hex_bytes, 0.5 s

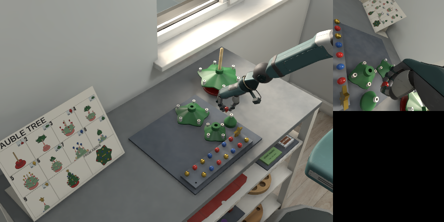R 242 1082 1169, 2 99 12, -97 0 24, 10, tips 15 34 124, 24 59 125, 6 58 125. Camera 1195, 0 68 73, 100 0 0

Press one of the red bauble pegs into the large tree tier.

23772E859866809B10FFF800800800800800800800800800
